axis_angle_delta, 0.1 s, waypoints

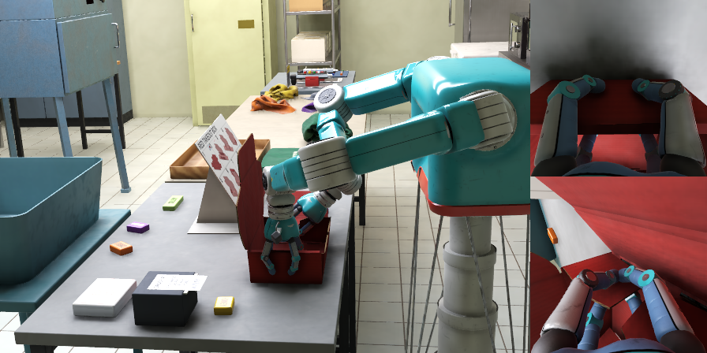R 455 -138 39, 74 1 -67, -48 71 -51, 1, tips 0 -6 122, 6 0 122, 0 8 124, -7 0 122. L 450 100 40, 1 -1 -100, 75 66 0, 50, tips 0 30 123, 30 0 123, 0 -33 124, -32 0 124. Base. Camera 333 1661 714, 9 -96 -28, -100 -8 -4

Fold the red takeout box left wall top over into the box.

right position: 0.0 0.0 -1.2; rotation: 0.04 0.62 0.78 0.6; gripper: 0.0; thumb: 0.0 2.8 -2.5; index: -3.5 0.0 -3.8; middle: 0.0 -4.1 -4.3; ring: 3.6 0.0 -3.7
left position: 0.2 0.3 -0.4; rotation: 0.55 0.72 0.42 0.3; gripper: 4.6; thumb: 0.0 0.0 0.0; index: -0.1 0.0 0.0; middle: 0.0 0.3 0.0; ring: 0.5 0.0 -0.1
base: -0.1 0.0 0.0
